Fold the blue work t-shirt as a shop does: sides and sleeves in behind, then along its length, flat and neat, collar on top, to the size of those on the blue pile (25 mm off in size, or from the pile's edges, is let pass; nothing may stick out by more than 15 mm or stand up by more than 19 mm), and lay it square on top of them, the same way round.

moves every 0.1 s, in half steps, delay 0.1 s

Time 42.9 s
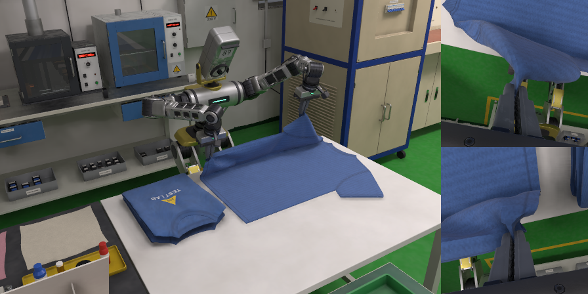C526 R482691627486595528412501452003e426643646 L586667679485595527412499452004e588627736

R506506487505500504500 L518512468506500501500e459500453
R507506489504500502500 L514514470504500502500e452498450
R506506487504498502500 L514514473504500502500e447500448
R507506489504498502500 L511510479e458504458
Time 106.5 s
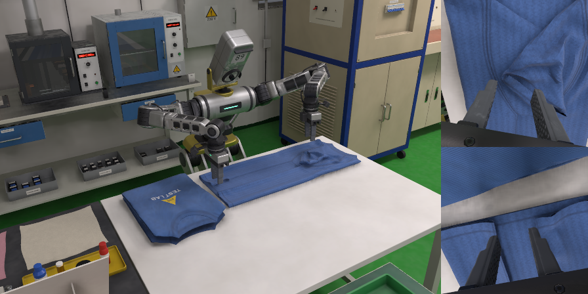C526 R490701594500600500452500587036e425644625 L594691661501600496519496402044e615637732

L509504461502532499500
L510504459502534499500
L511504458503534501500
L510506456503534501500
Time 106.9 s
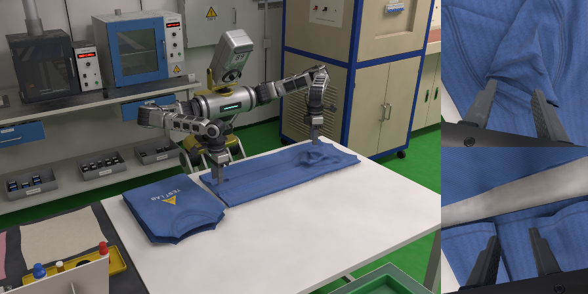C526 R491701594500600500452500587036e425644625 L596692654501600498498498400044e614637726

L510508456502536499500
L510508456502536499500
L509508454500534500500
L508512453500534500500
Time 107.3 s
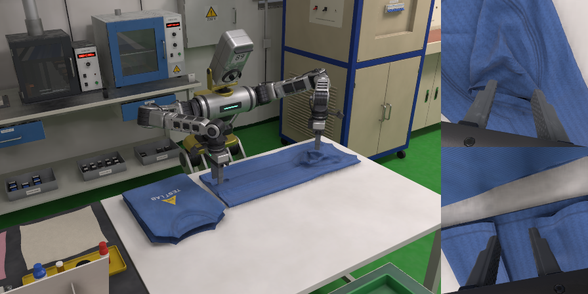C526 R491701594500600500452500587036e425644625 L598693645500600500472500404044e612639717

L508516453500532500500
L507518458500530500500
L504520465499528498500
L503522475499526498500
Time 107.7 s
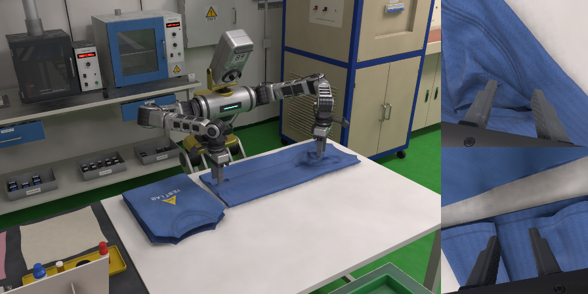C526 R491701594500600500452500587036e425644625 L600698634500600500448500415044e607643706

L501524483500524500500
L499528491498516501500
L498532497
L500536500e502508499
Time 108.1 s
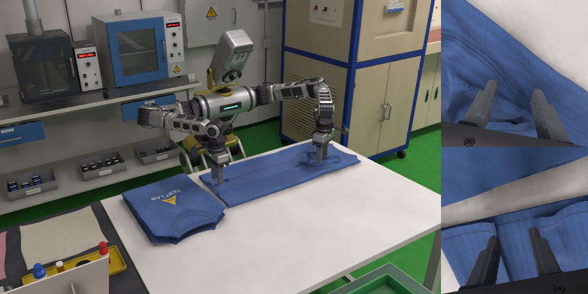C526 R490701594500600500452500587036e425644625 L600703632500600500438500422044e607646704

L500538500
L500522500
L500508500
hold
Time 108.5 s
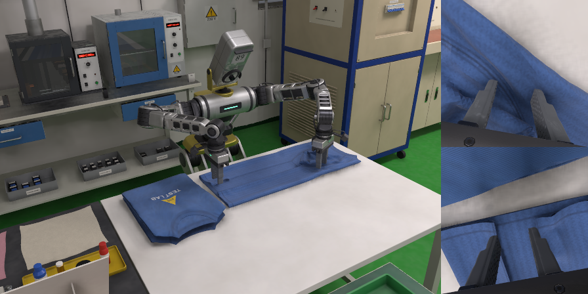C526 R491701594500600500452500587036e425644625 L600709632500600500438500421044e607648704

hold
L496500505
L489500509
L487502510
L487502510502500499500
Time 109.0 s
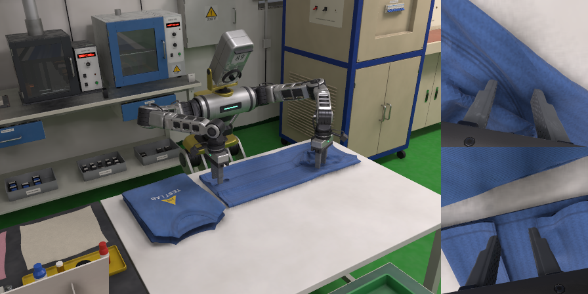C526 R491701594500600500452500587036e425644625 L599709633500600500438500421044e608648704

L487502510
L486500511
L486500511
L486500511
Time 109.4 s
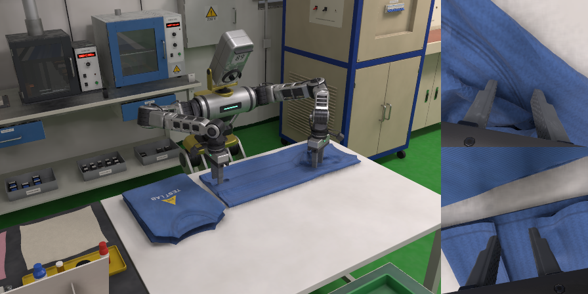C526 R490701594500600500452500587036e425644625 L596709635500600500438501421044e608647706

L484502512
L483500515
L483500515
L483500515
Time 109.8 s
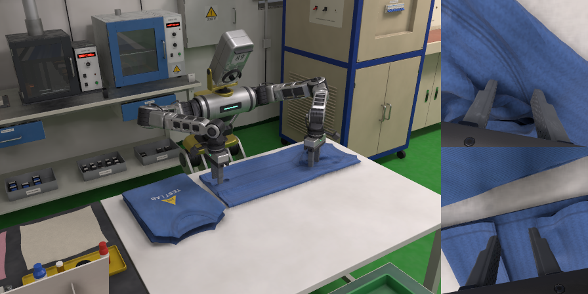C526 R491701594500600500452500587036e425644625 L593709638500600500438500421044e609646707

L481500514
L479500515
L478500518
L478500518
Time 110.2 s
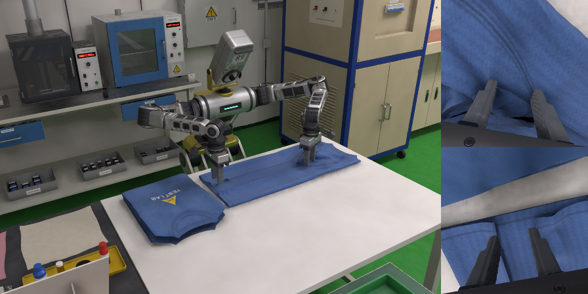C526 R490701594500600500452500587036e425644625 L588709641501600500438500421044e610646709

L478500518
L477500519
L475500520
L475500520
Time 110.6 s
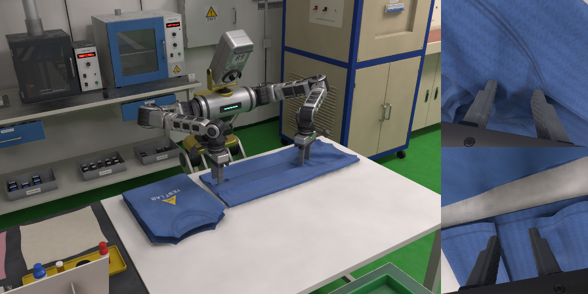C526 R491701594500600500452500587036e425644625 L584709645501600500438500421044e611645711

L473500521
L473500521e499488506
L472500522
L472500522
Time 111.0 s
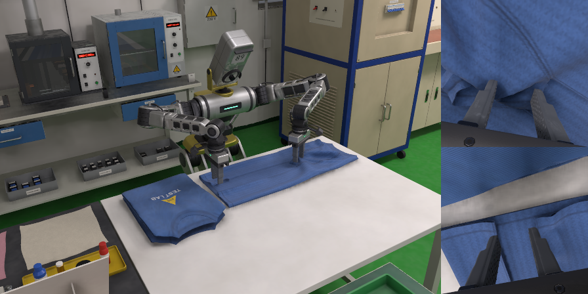C526 R491701594500600500452500587036e425644625 L578709649500600500438500421044e611643712

L473500521
L475500520
L478500518
L482500516
